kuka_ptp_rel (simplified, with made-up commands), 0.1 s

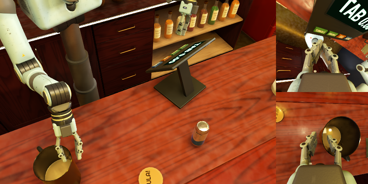R joints 16 5 102 -11 -91 12, 539 -329 1154, 44 -27 -86, -29 -94 15, 34. L joints -4 67 113 85 -79 39, 377 380 1218, 14 -38 -91, 29 -87 41, 0. Torso joints 747. Camera 941 -372 1915, -48 41 -78, 66 75 -1

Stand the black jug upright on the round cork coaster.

R: PTP_REL {A1 -0.08, A2 0.04, A3 0.03, A4 0.01, A5 0.05, A6 0.01}
R: GRIP(0.0)
L: PTP_REL {A1 -0.03, A2 0.04, A3 -0.01, A4 0.04, A5 0.05, A6 -0.02}
